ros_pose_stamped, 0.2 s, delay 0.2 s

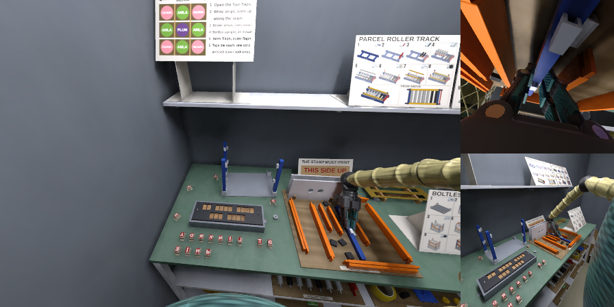R 634 -561 39, -61 2 -79, -4 -100 0, 19. Base. Camera 138 7 805, 81 8 -58, 10 -100 0
pose: {position: {x: 0.6336, y: -0.5610, z: 0.0394}, orientation: {x: -0.945, y: 0.018, z: 0.325, w: 0.005}}
gripper: {position: 0.0194}
base: {forward: 0.0000, left: 0.0000, turn_left: 0.000}

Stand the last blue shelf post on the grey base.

pose: {position: {x: 0.6336, y: -0.5522, z: 0.0885}, orientation: {x: -0.954, y: -0.002, z: 0.301, w: -0.001}}
gripper: {position: 0.0077}
